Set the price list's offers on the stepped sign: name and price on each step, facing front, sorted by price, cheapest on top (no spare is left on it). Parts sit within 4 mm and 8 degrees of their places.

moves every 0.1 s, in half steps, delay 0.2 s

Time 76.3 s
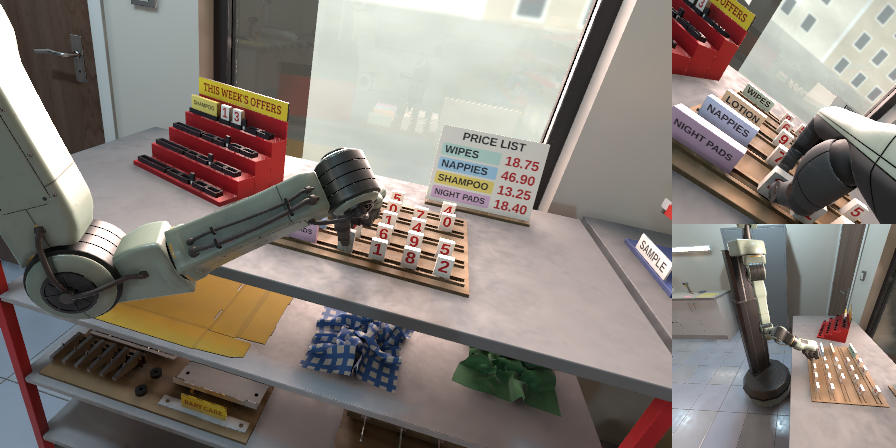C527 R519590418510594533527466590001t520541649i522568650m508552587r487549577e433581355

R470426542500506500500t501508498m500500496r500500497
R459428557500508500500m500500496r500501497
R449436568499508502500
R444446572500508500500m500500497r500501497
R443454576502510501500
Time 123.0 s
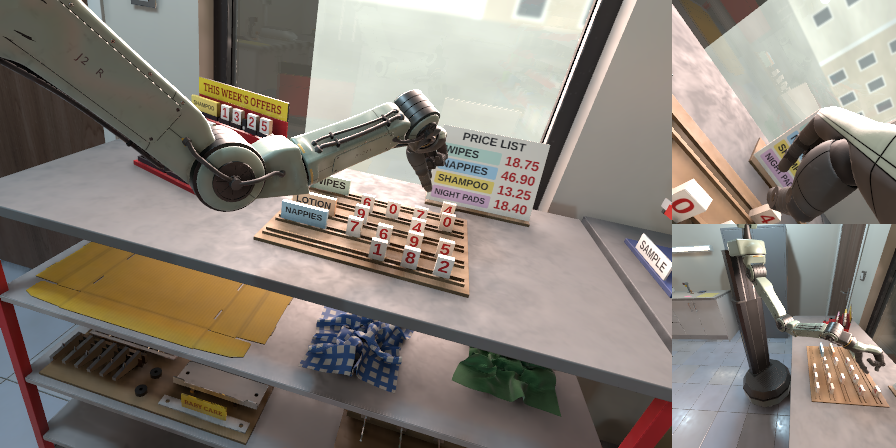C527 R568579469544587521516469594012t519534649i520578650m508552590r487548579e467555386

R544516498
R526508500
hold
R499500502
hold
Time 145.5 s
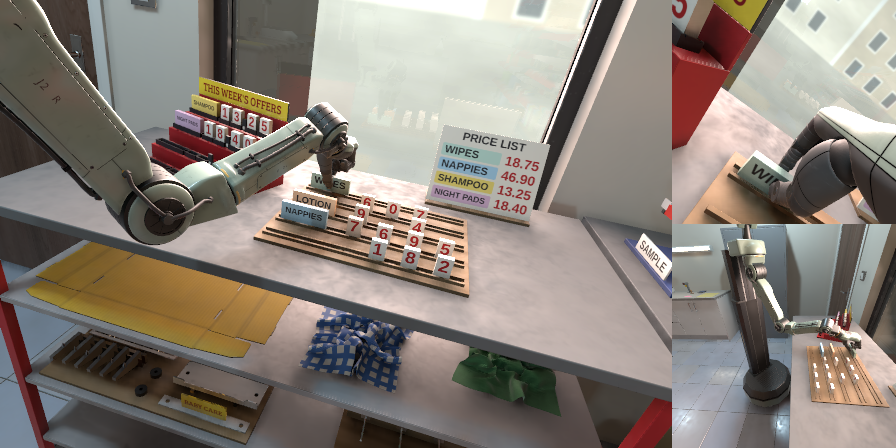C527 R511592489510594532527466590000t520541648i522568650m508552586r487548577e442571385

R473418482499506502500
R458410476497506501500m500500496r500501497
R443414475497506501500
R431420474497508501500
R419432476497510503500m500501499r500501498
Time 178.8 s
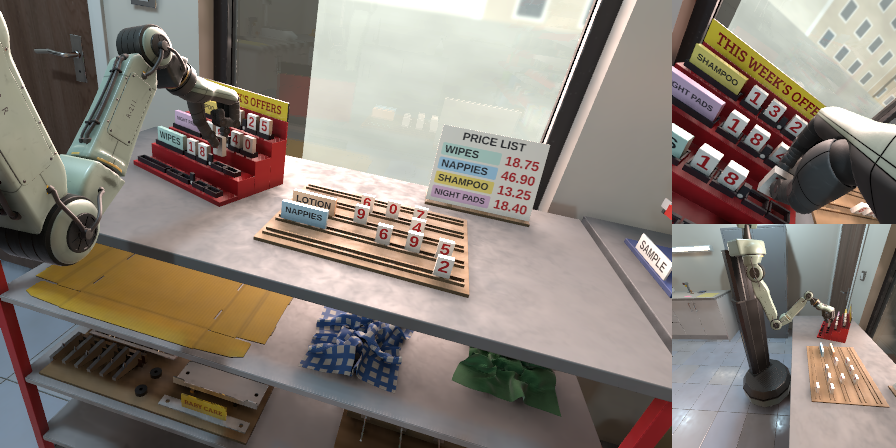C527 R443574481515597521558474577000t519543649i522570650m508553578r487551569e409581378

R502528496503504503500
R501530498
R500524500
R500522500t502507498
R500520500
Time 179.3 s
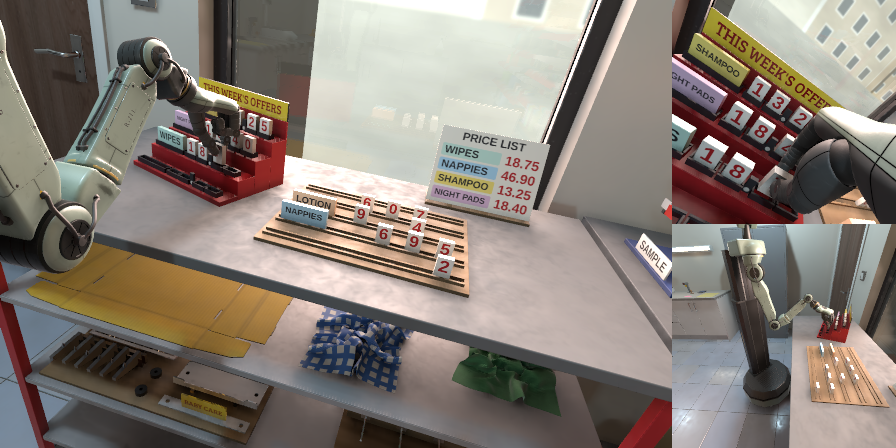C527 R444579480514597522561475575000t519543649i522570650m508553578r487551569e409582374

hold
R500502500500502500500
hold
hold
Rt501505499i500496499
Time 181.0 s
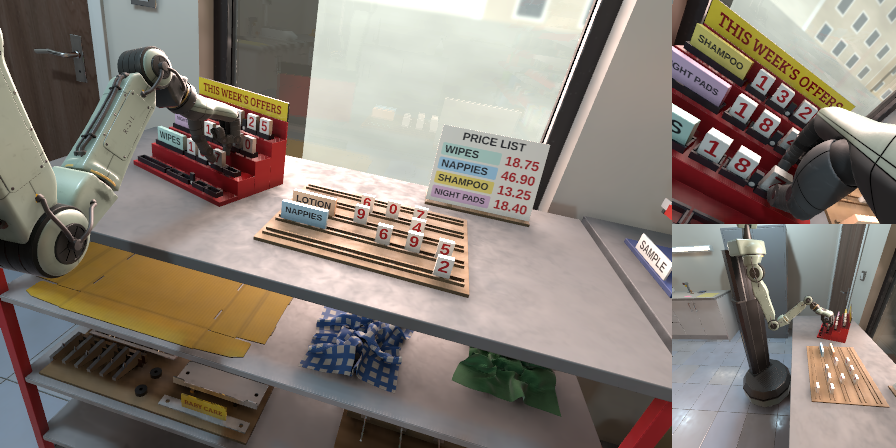C527 R444582481514597522561474575009t520536649i521577651m508552583r487550575e408582372

R501484498m500500503
R503466497m499501502r500500501
R511448489500498500500
R524438478500496500500m500501501
R545438464501496498500t500499500i500501500m500501502
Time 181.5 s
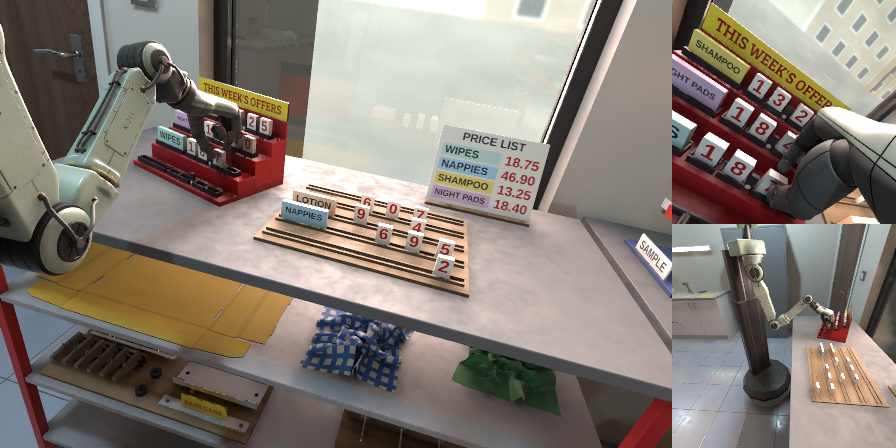C527 R444579480514597522561474575009t520536649i521577651m508551588r487549579e409582374

R562444454501494498500
R575458449500492500500m500501501
R585474446500494500500
R590488448501494498500i500500499
R593496452501492498500
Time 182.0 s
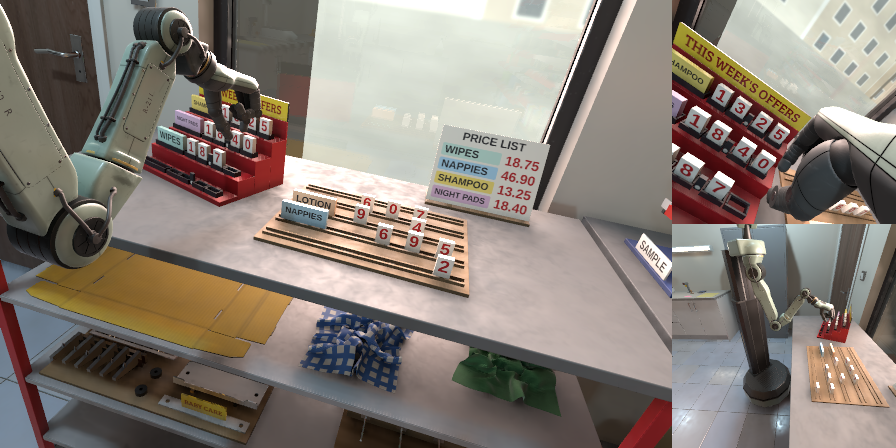C527 R457563470514596523557473578011t520535649i521578651m508552590r487549580e415581377

R594504454501492498500
R594510454503492499500
R595514457503492499500
R595516459502490496500
R594520461502490496500
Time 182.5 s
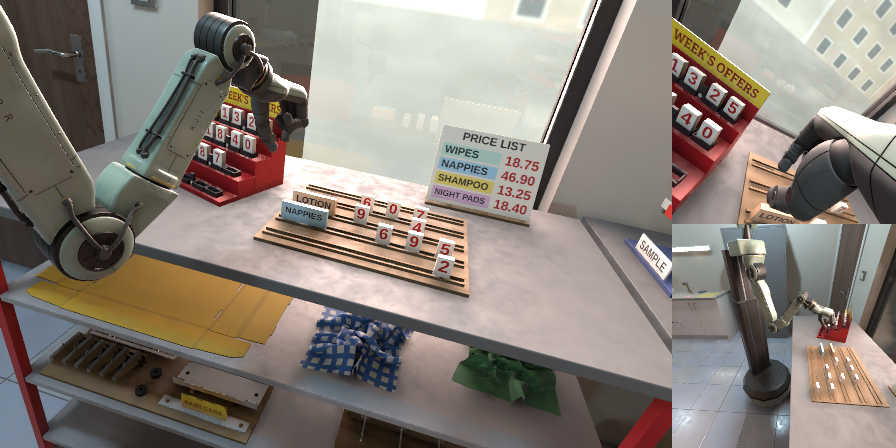C527 R483563456512596526550472582011t520535649i521578650m508553590r487549580e425580372

R594522461501492498500
R594522461501492498500
R596522461501492498500
R596522461501492498500
R594522461503492497500
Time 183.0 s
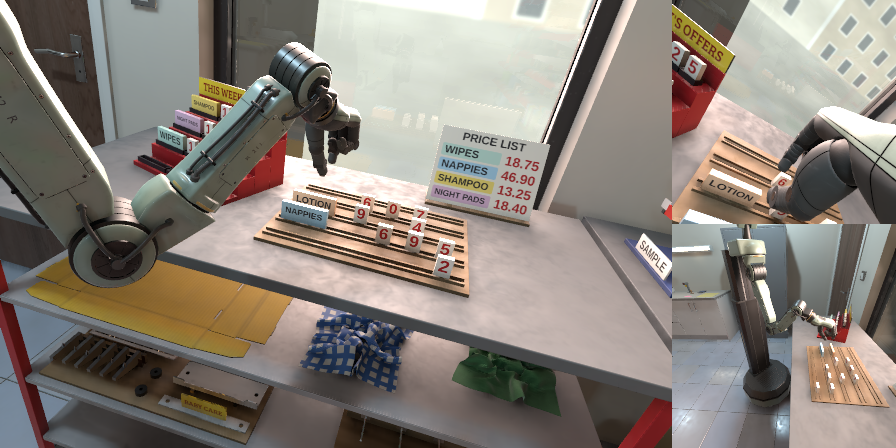C527 R509568445512595528542470586011t520535649i521578650m508553590r487549580e437578368

R596524461503492497500
R595524463501492498500
R595522463501492498500
R593522462501494498500
R593524462501494498500
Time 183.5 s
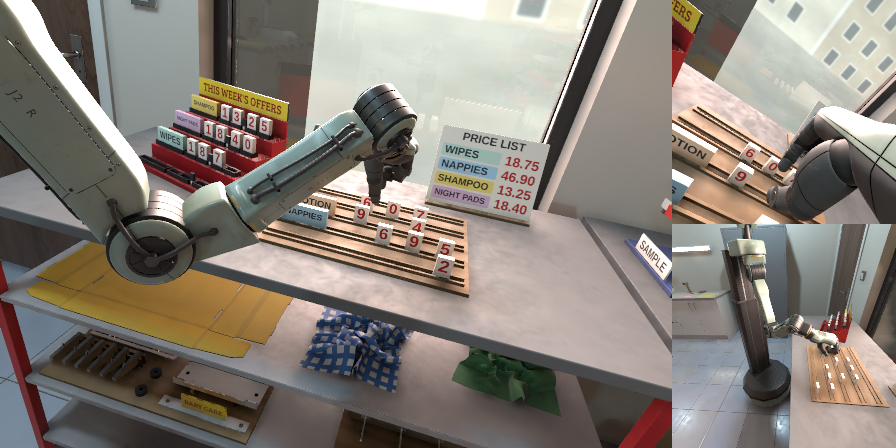C527 R535575434510595531534467588011t520535649i521578650m508553590r487549580e452572365

R591524464502494496500
R582520469502496496500
R569516474499498497500
R551512480
R533508488
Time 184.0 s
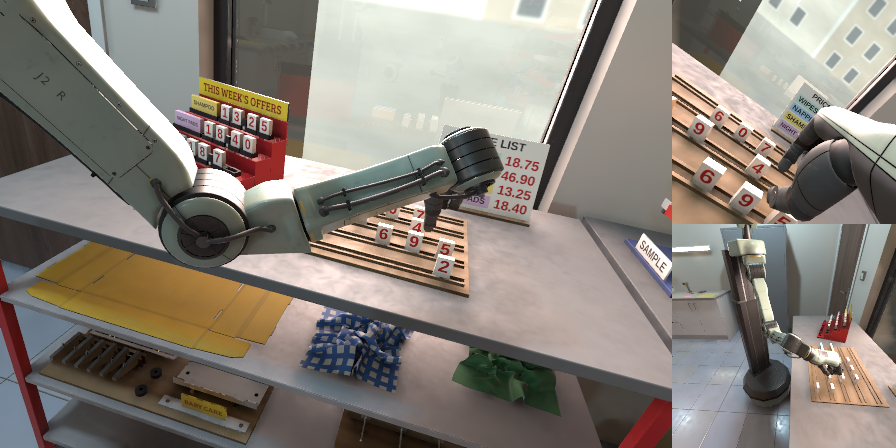C527 R560581424509594533527466590011t520535649i521578650m508553590r487549580e470560362

R516504493500500500500
hold
hold
hold
hold
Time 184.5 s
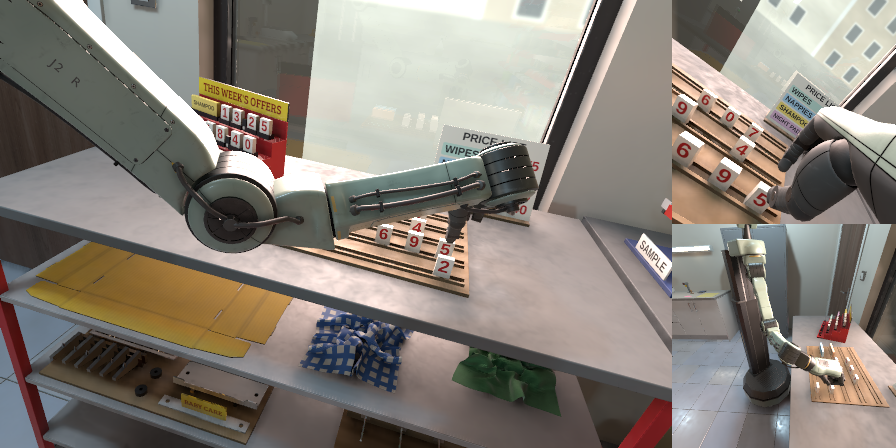C527 R569583420509594533527466590011t520535649i521578650m508553590r487549580e477554360

R499518502
R499534502
R500538500
R500534500t500503500
R498524499t500506500i500497501
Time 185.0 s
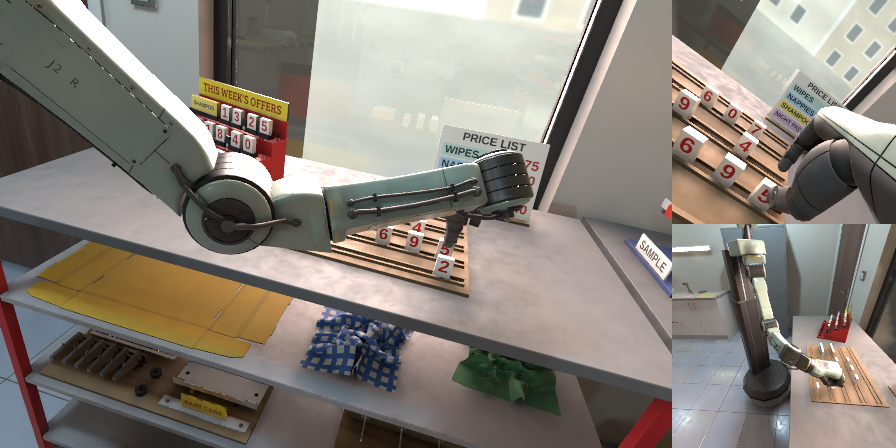C527 R568587421509594533527466590011t520535649i521578650m508553590r487549580e476555361

R498514499t500506500
Rt500506500i500495500
Rt500505500i501493500
Rt500505500i501493500
R500500500t500502499i500497499
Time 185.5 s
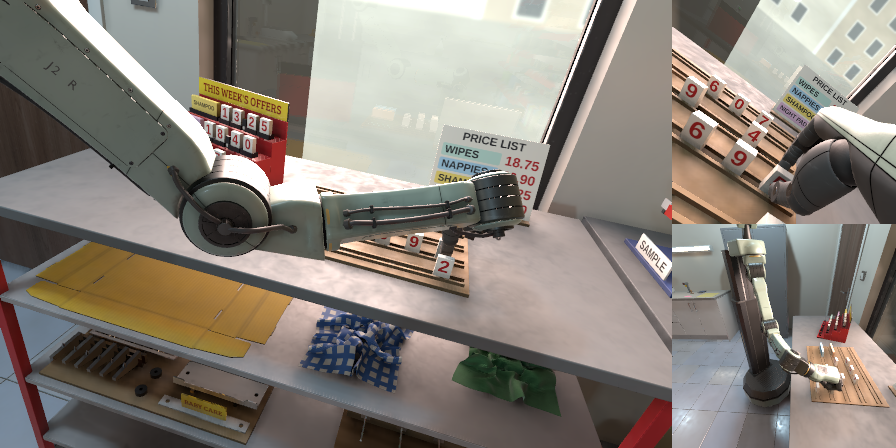C527 R568593421509594533527466590003t520541649i521574651m508553590r487549580e475556360

R500498500t500507498i500495498m500500498r500500498
R500484500t501508497i501494497m500499496r500500496
R499462502t500509497i501493498
R496438505500502500500m500500496r500500497
R491422507498504499500m500500496r500500497
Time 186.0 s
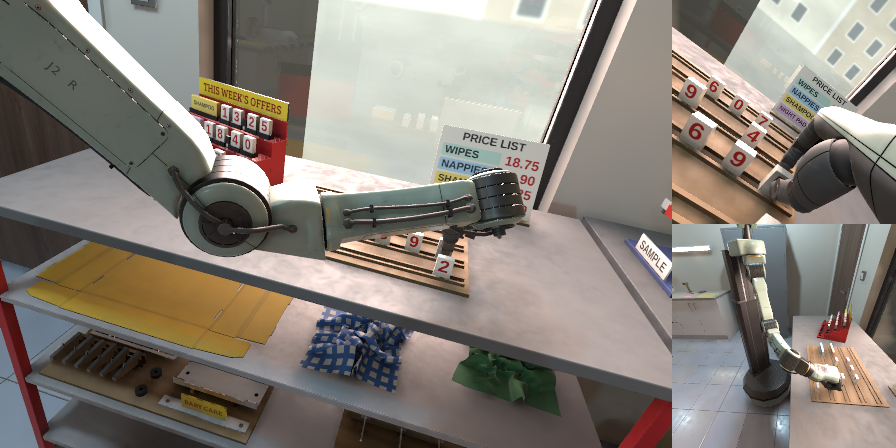C527 R568591420509594533527466590000t520543649i521571650m508553588r487549577e475556360

R472418515498506499500t501508498m500500496r500500497
R452422522499506502500m500500496r500500497
R431436530499506502500m500500496r500501497
R418450536499506502500
R409464538499508502500m500501498r500501498
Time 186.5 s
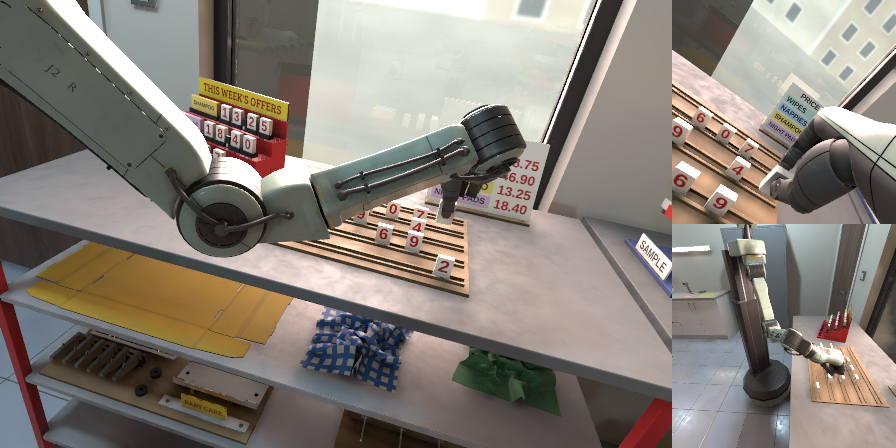C527 R563571423511594531531467589000t519543649i521571650m508552582r487549572e473558362

R402474540498508504500
R396486542497508503500
R396494542497508503500
R396500542498508504500
R397502540499508502500
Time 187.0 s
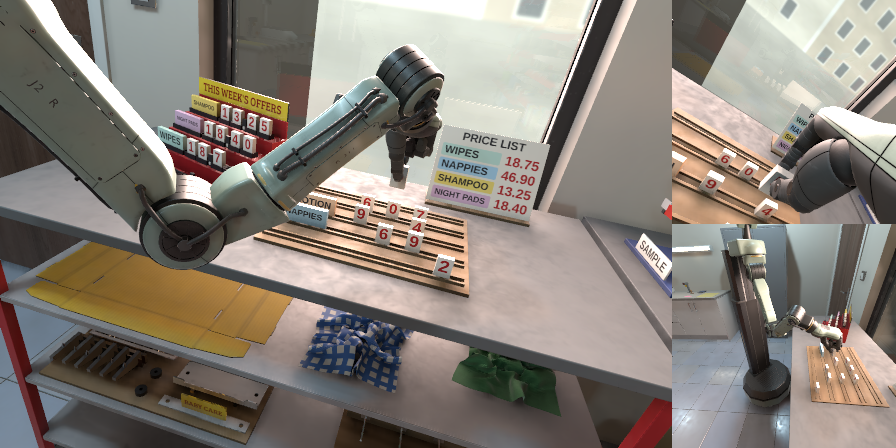C527 R537562434513595529538469587000t519543649i521571650m508553578r487550569e458568368

R397506540499508502500
R397508540498510504500
R399510541497510503500
R398512543497508501500
R398516545497508501500
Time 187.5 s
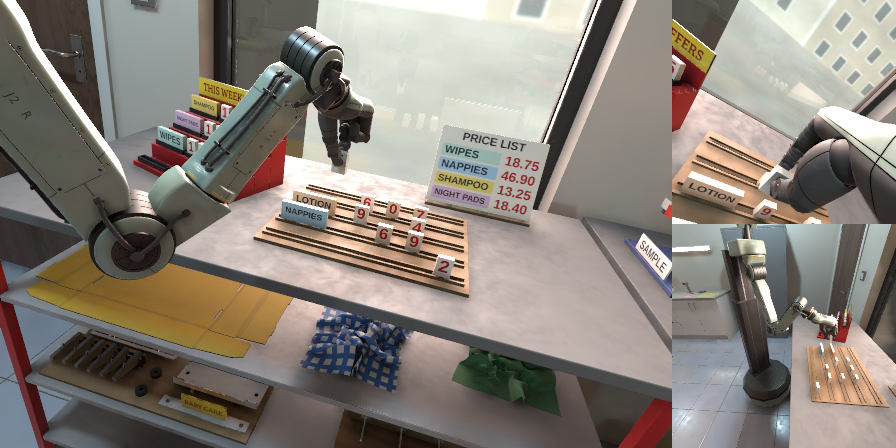C527 R509562445513596526547471583000t519544649i521571650m508553578r487550569e439577371

R399516545498508504500t502508498m500500499r500501500
R403516547498508504500
R404518549499506502500
R403522551499506502500
R406522550499506502500
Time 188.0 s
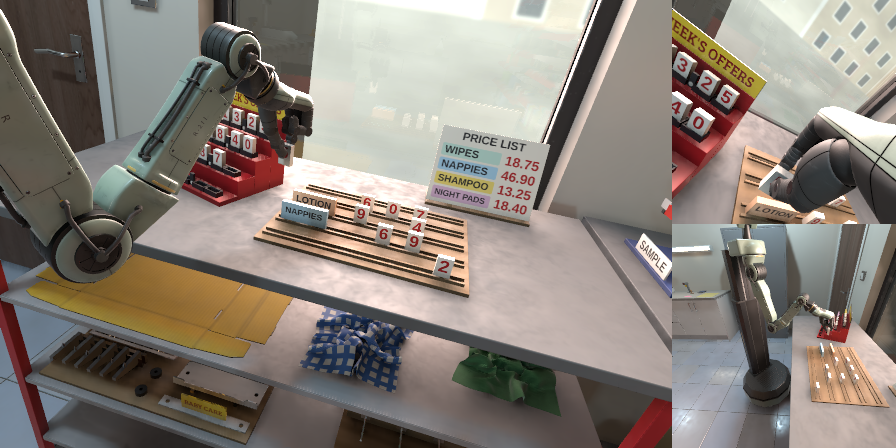C527 R481567458514596523554473580000t520543649i521571650m508554578r487551569e423581372

R416520548499504502500
R429518542499504502500
R448514533
R465508522
R480504511
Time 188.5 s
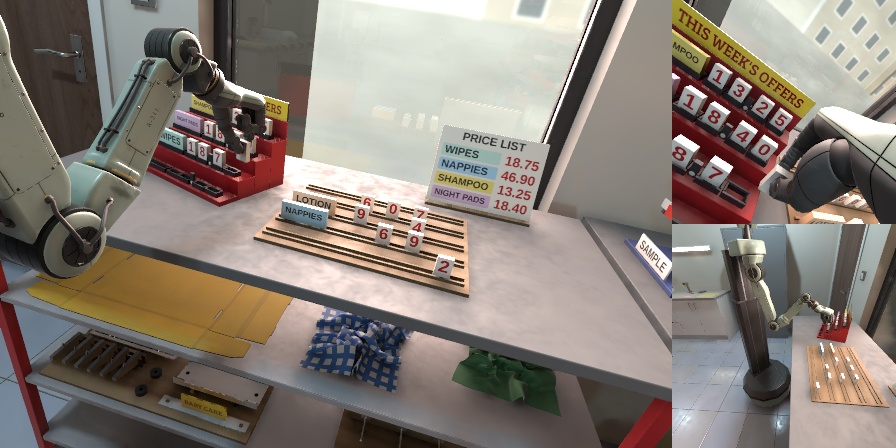C527 R457572471514597521559475577000t520543649i521571650m508554578r487551569e413582373

R495502502500500500500
R501500498
hold
R500502500
R498516499501498498500
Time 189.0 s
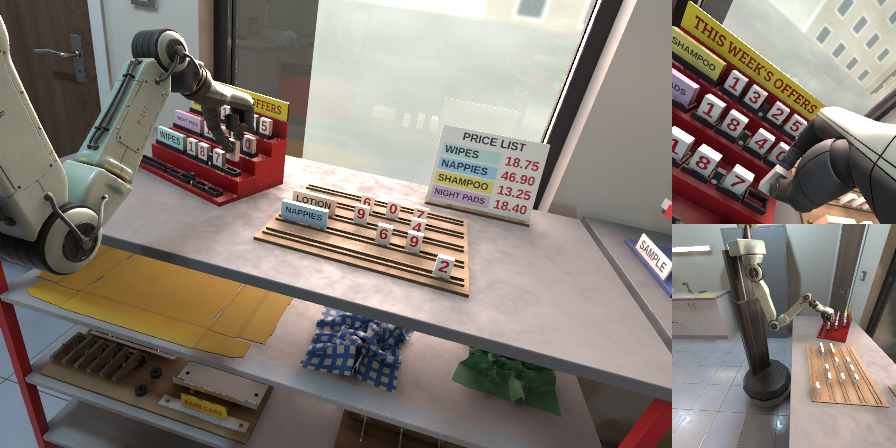C527 R452573474514597521560475576000t520543649i521571650m508554578r487551569e412582374

R496532498502496496500
R496532498502496496500
R499526497
R500522500
R500520500
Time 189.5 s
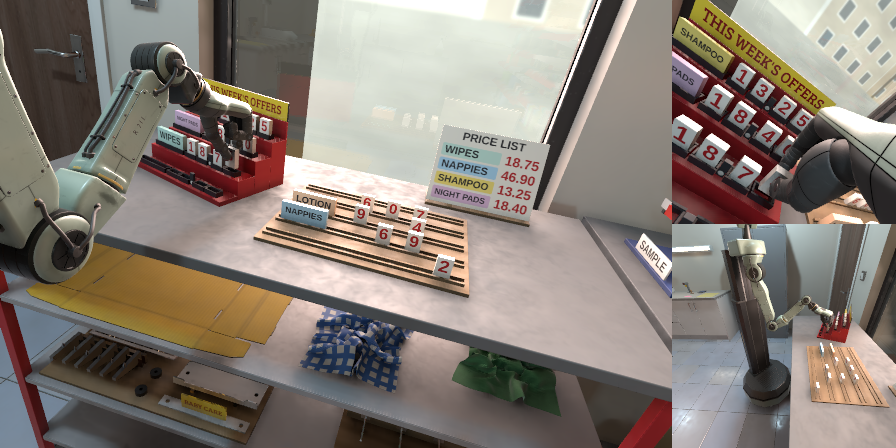C527 R452579474516596522557473577000t520543649i521571650m508554578r487551569e410583369

R500512500
hold
hold
Rt501504499i500497499
Rt500501500i500499500
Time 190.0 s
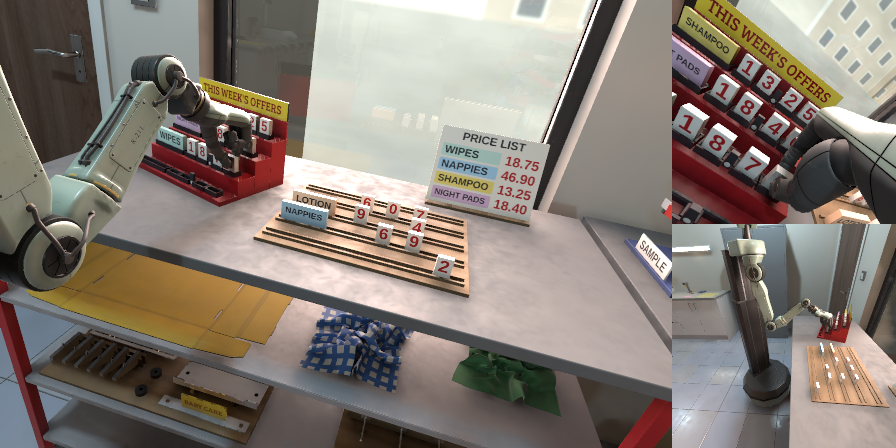C527 R452583474516596522557473577000t520544649i521571650m508554578r487551569e409583367

Rt500499500i500501500
hold
Rt500499500i500501500
Rt500499500i500501500
Rt500495500i499505500
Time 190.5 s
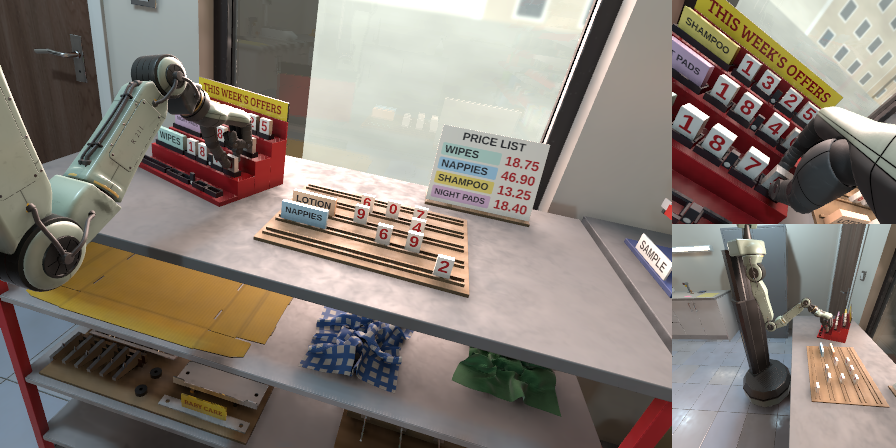C527 R452583474516596522557473577002t520542649i521572650m508554578r487551569e409583367

Rt500493500i499506500m500501504r500498504
Rt500495500i499504500m500501505r500498507
Ri500500499m500501505r500498508
Ri500499500m500497506
Ri500499500m500498505r500500503
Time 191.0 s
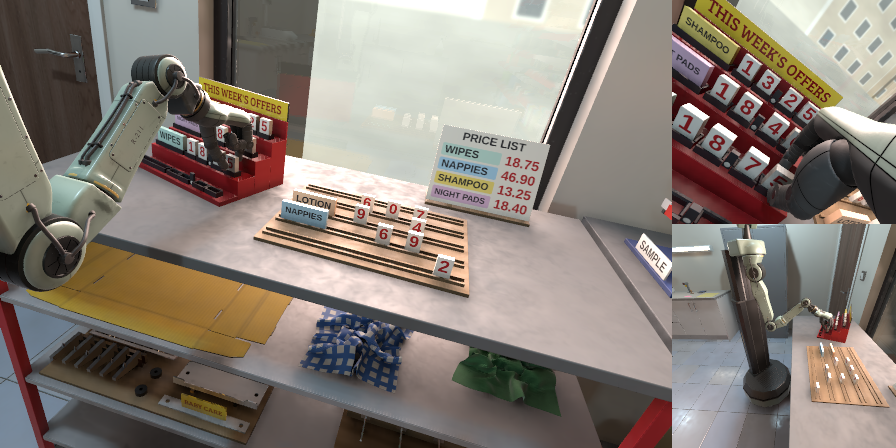C527 R452583474516596522557473577011t519536649i520578650m508554582r487549575e409583367

R500492500m500499505
R503478499r500500501
R509462495
R519448484500496500500
R534448471503492499500t500499500i500501500
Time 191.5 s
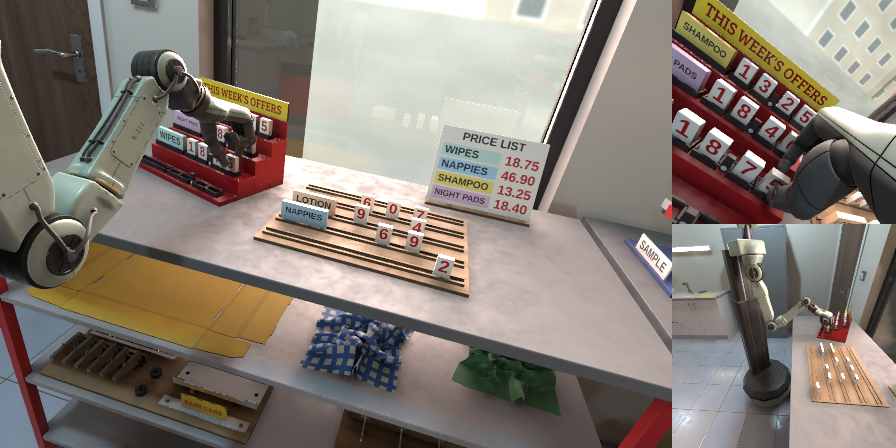C527 R452579474516596522557473577010t520535649i521577650m508552589r487548579e410583368

R552456457503488499500
R565472447503486499500
R569490446503484499500
R571506447503482499500
R573518448503482499500
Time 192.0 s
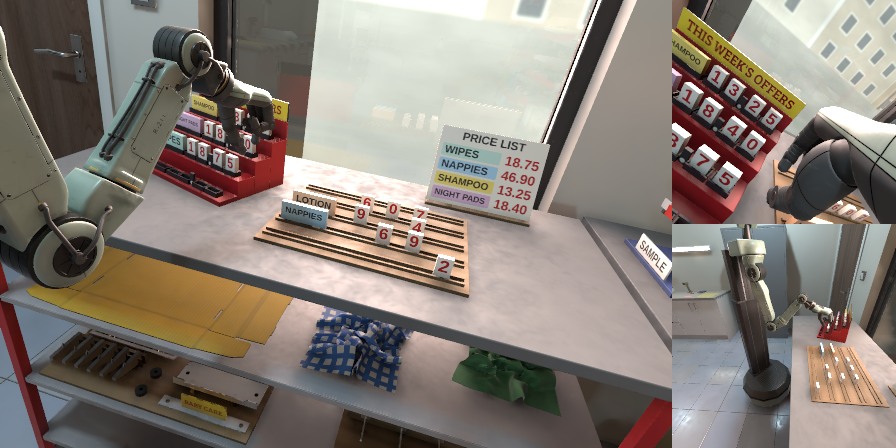C527 R465568463514596526549470582011t519535649i521578650m508552589r487548579e415583369

R574528450503482499500
R574536450503482497500
R574542450503484497500
R568540456503488499500
R557534465501490498500
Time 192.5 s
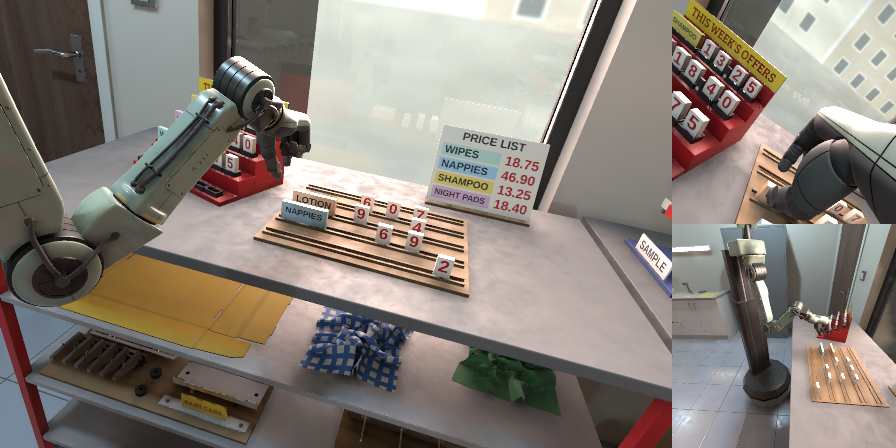C527 R485575449511594531533467589011t519535649i521578650m508552589r487548579e419583362

R543526474501494498500
R529520482500498500500
R515510491
hold
hold
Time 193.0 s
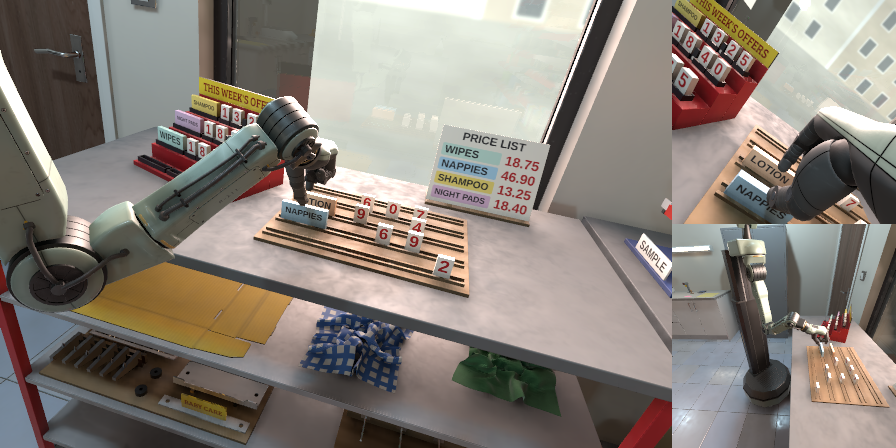C527 R497583441509594533527466590012t519535649i521578650m508552589r487548579e423583359

hold
hold
R500518500500502500500
R497534501
R497538501
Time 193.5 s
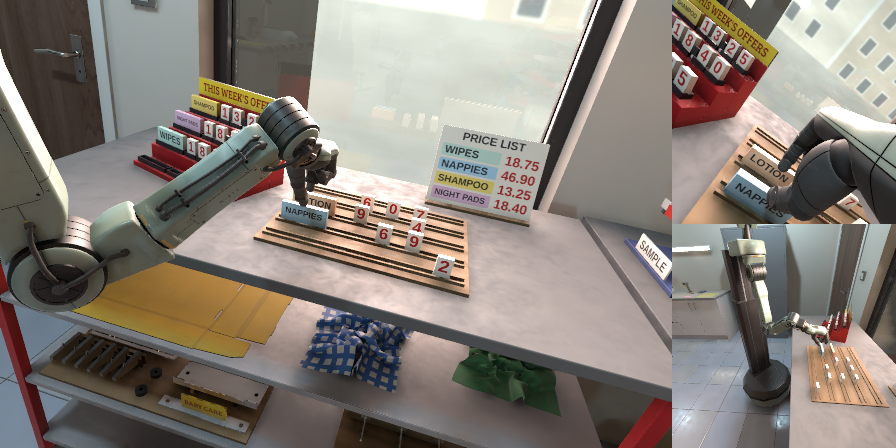C527 R498583441510594533527466590012t519535649i521578650m508552589r487548579e423583360

R500534500t500504500i500497500
R500524500t500507500i501494500
R500514500t500507500
Rt500507500i501494500
Rt500506499i500494500
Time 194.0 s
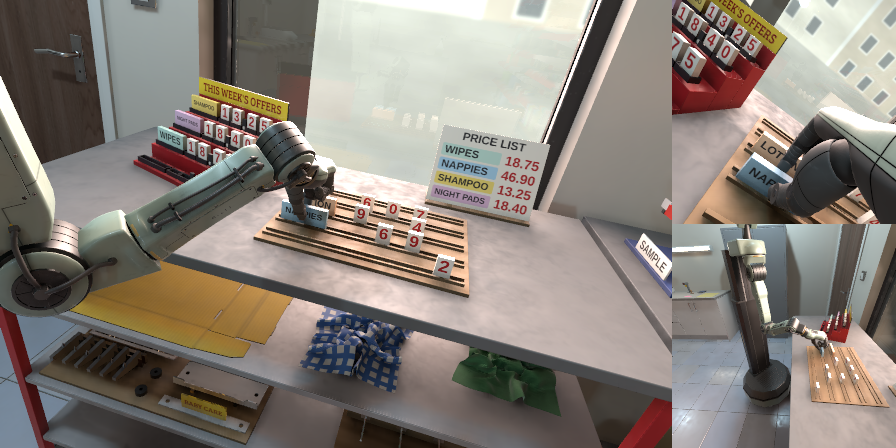C527 R497592442510594533527466590005t519539649i521574650m508552589r487548579e419584358

Rt500503499i500498499
R500502500t501506498i501494498m500500499r500500498
R500498500t501508497i501493497m500500496r500500496
R499482502
R495464502m500500496r500500496
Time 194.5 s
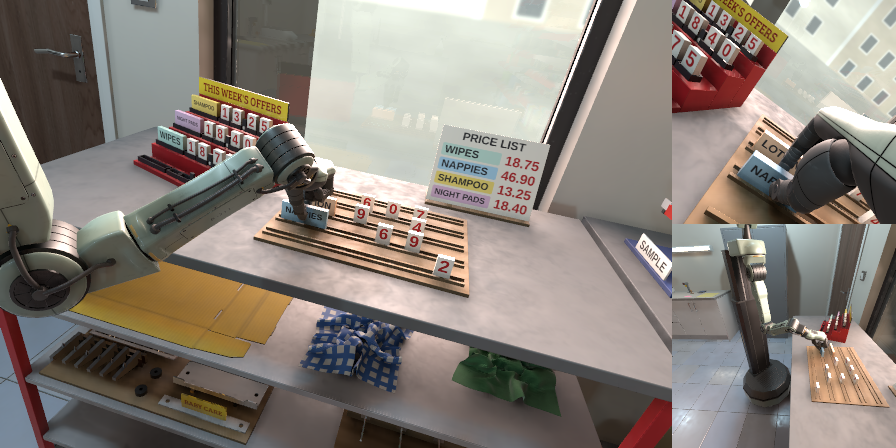C527 R497592441510594533527466590000t519542649i521571650m508552589r487548579e419584357

R482446508500502500500m500500496r500500497
R466434514498504499500m500500496r500500497
R443434524497506501500m500500496r500501497
R422444533499508502500
R409458538499510502500m500501497r500501498
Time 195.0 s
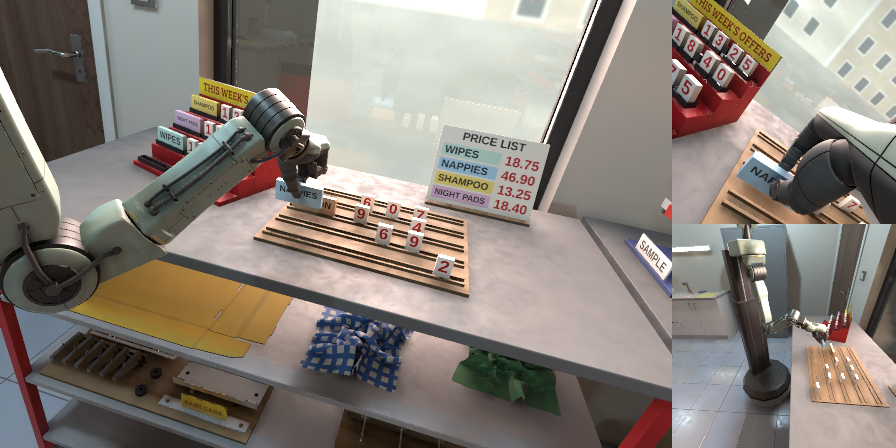C527 R493581443511594532529466590000t519542649i521570650m508553582r487549573e420583359

R403472540497510501500
R405484541497508501500r499501499
R412492540499508502500
R415498539499508502500
R417502539499508502500
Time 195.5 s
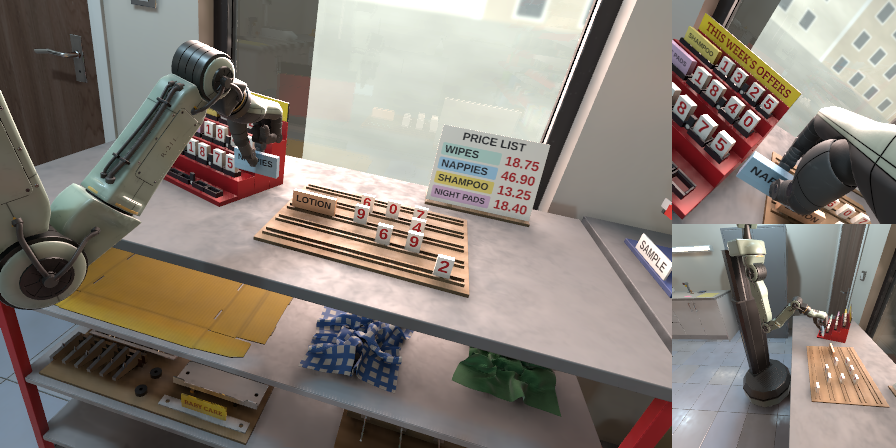C527 R467571455512595529538469587000t519543649i521570650m509554578r486550570e414584361

R417504539499510502500
R416508541498510504500
R416510546497508503500
R415512550497508501500
R412514551499510502500
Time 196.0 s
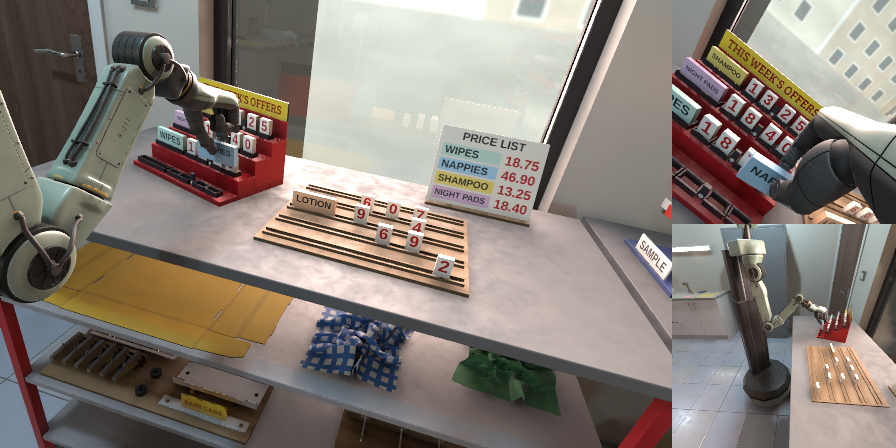C527 R444572466513596526547471583000t519542649i521570650m509554578r486551570e409584362

R409516554499510502500
R408518555497508501500
R409520558497508503500
R412522557498508504500
R421520552499506502500
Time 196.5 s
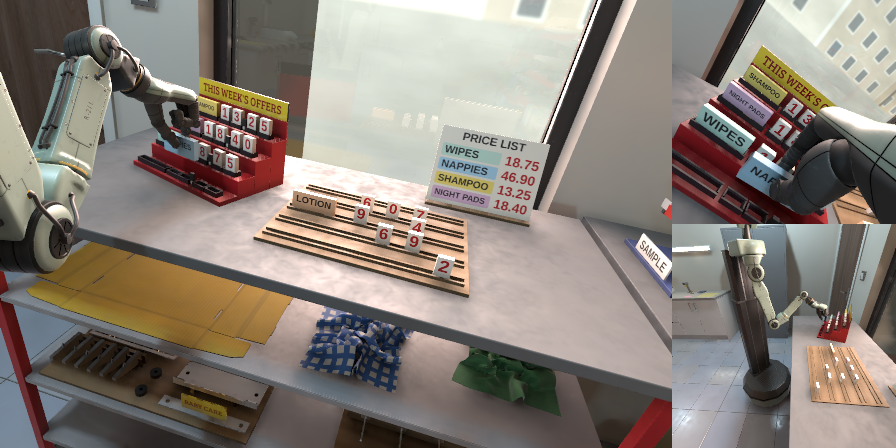C527 R419577481515596522555473579000t519543649i521570650m509554578r486551570e404582372

R432518546500506500500
R450512533
R467508523
R485504511
R497500503
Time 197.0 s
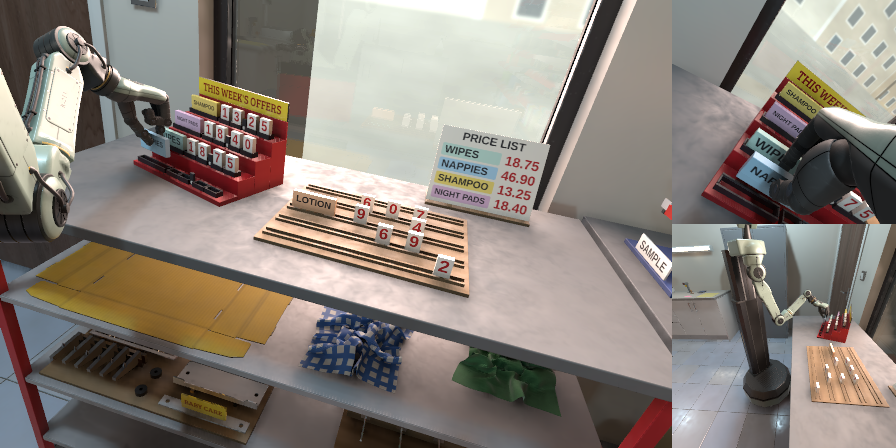C527 R401582494516597520559474576000t519543649i521570650m509554578r486551570e396579384

R500500500
R500500500499500502500
hold
hold
R503518499503498499500
R504536500
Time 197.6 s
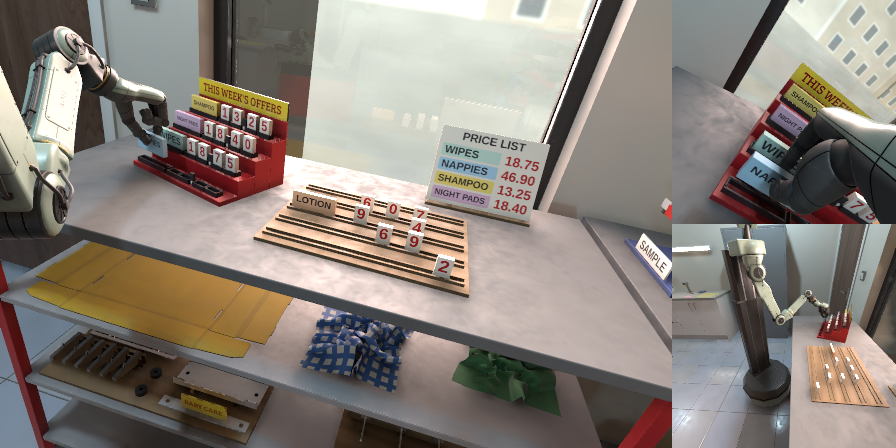C527 R399582495515597520559475576000t519543649i521570650m509554578r486551570e395578385

R502536501
R500526500
R500520500
R500518500
hold
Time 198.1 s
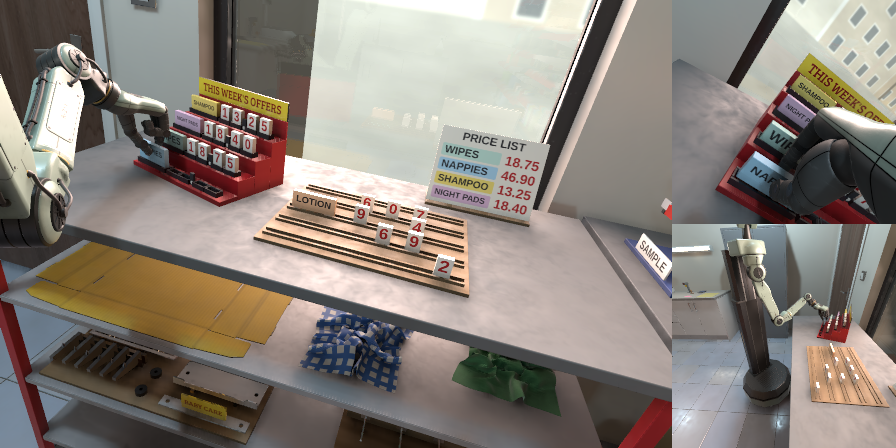C527 R400589495515597521559474577000t519543649i521570650m509554578r486551570e396579382

hold
hold
R500500500
Rt500506499i501495499
Rt500502500i500498500
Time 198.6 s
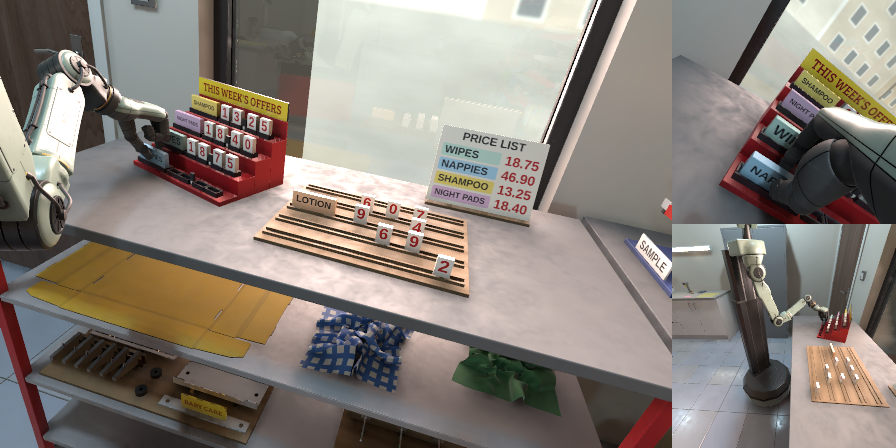C527 R400592495515597521559474577000t520543648i521570650m509554578r486551570e397580381

Rt500499500i500500499
Ri500500499
Rt500499500i500501500
Ri500501500
Rt500497500i499503500
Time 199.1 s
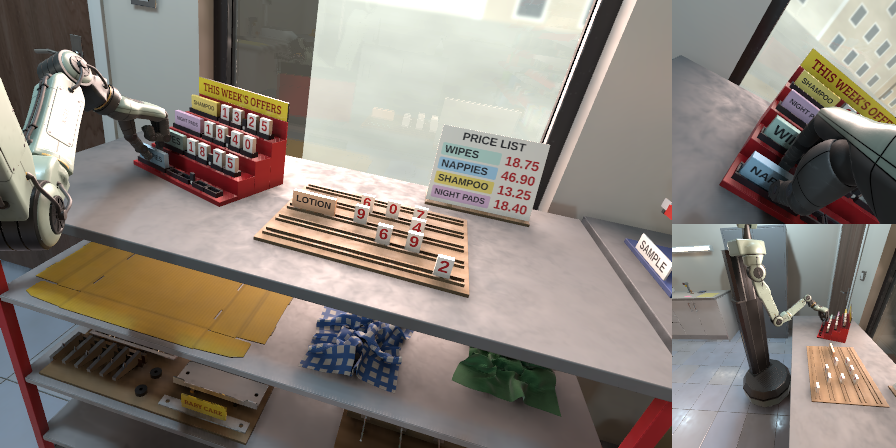C527 R400592495515597521559474577002t520541649i521571650m509554578r486551570e397580381

Rt500496500i499503500
Rm500500501r500500501
Rm500499505r500499505
R500498500t500499500i500501500m500500505r500499506
R501484498m499501505r501499506
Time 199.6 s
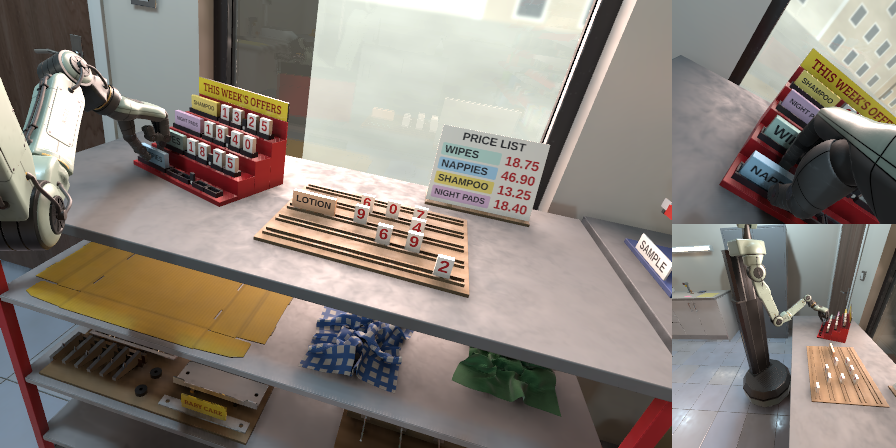C527 R400592495515597521559474577008t519537649i521575650m509554579r486550570e397580381

R502464494i500501500m499501504r501499505
R510444487
R522432477500498500500t500498500i500501500m500500503
R545432464501496498500i499502500r500500501
R565438453501494498500m500500502
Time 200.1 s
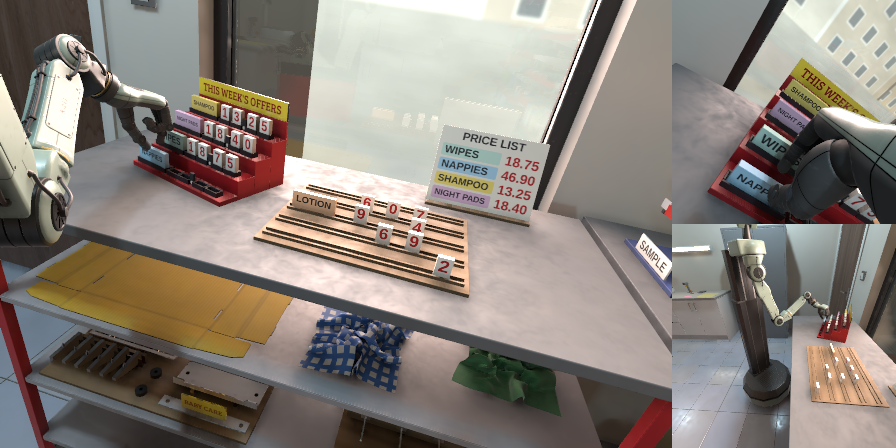C527 R401583493515596522558474577009t519537649i521576650m508554586r487549579e396579382

R579452450500494500500m500499502
R589466452500496500500
R595478457501496498500
R599488458501494498500
R602496462501494498500
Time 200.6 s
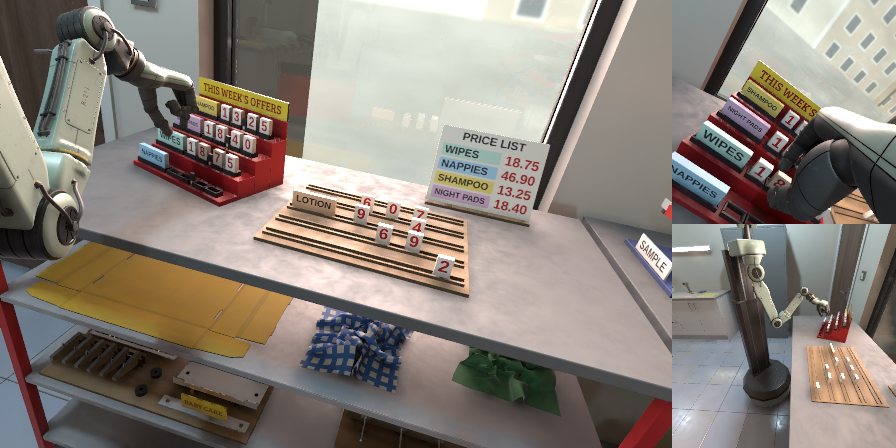C527 R421569480514596524554472579011t519535649i520578650m508553589r487549579e402581378

R603500464501494498500
R602504466501494498500
R603508469501494498500
R603508471503492499500
R603510471503492499500
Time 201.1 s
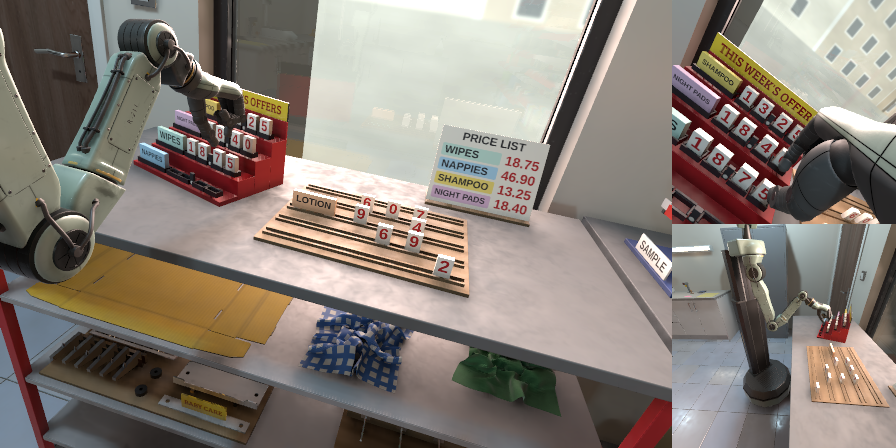C527 R450569469513596525548471583011t519535649i520578650m508553589r487549579e411583370

R605512471501494498500
R605512471501494498500
R604514473501494498500
R604514473501494498500
R604514473503494499500
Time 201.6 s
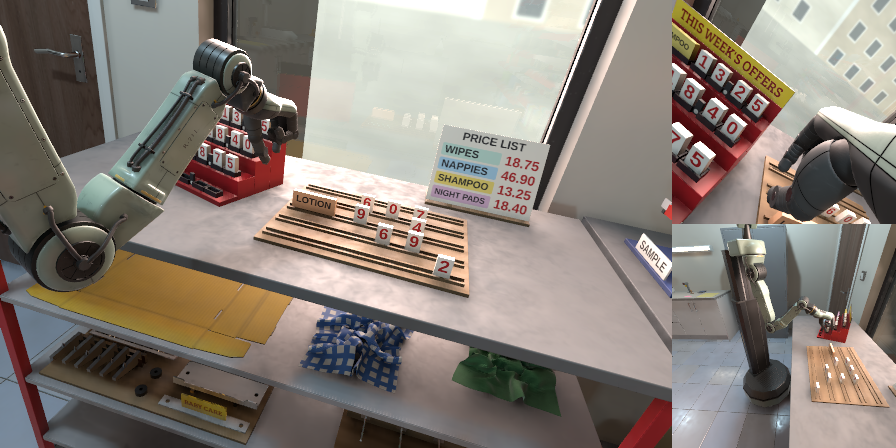C527 R478572461512595528542470586011t519535649i520578650m508553589r487549579e419582368

R604514473503494499500
R604514473501494498500
R604514473502494496500
R604514473501494498500
R604514473501494498500
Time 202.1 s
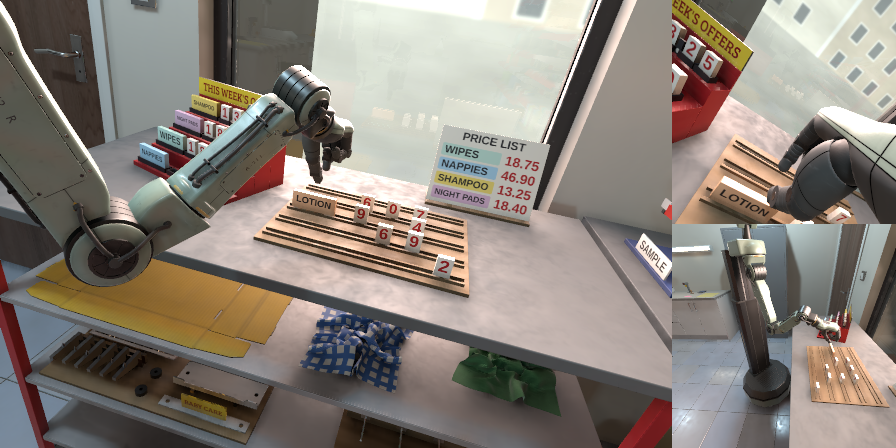C527 R507576454511595530535468588011t519535649i520578650m508553589r487549579e433579369

R603514475501494498500
R603516475501494498500
R601516474501496498500
R601514474501496498500
R592512477
